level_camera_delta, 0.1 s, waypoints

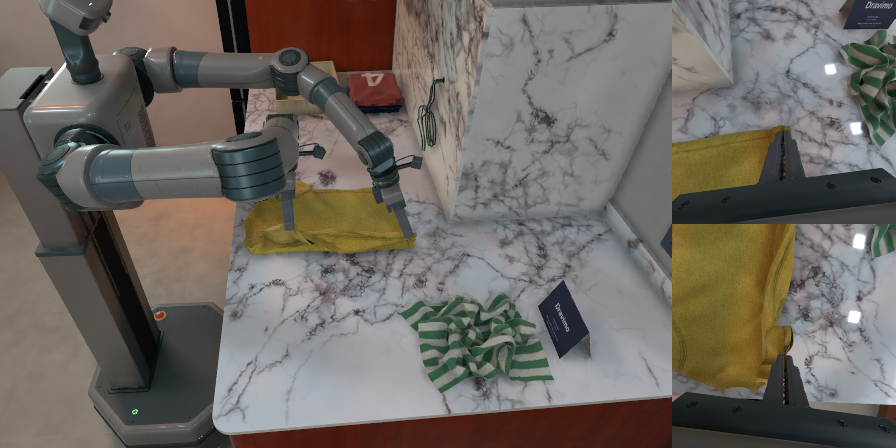R -124 840 951, 1 100 -10, 6 -10 -99, 3. L 184 898 984, 37 93 -10, 6 -13 -99, 3. Base. Camera 959, 0 66 75, 100 1 0

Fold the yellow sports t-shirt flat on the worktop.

R504524426511500500497 L501509477508500500497 B499500500
